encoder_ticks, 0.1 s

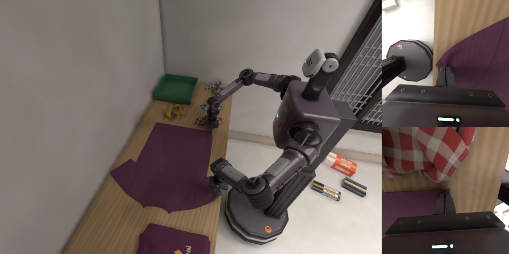R joints 73 40 -108 77 -59 -6 37, 499 -250 22, 0 0 -100, -100 0 0, 3. L joints 74 52 -113 102 -56 -17 47, 392 245 28, 0 0 -100, 100 1 0, 2. Torso joints 809. Base. Camera 449 842 1145, 13 -70 -70, -98 -21 2
2881,2502,823,2922,1377,1975,2471,3,2891,2641,760,3209,1409,1855,2585,2,809,0,0,2048

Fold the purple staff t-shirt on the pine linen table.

2890,2509,828,2934,1365,1975,2476,1,2903,2652,767,3228,1390,1858,2593,2,809,0,0,2048
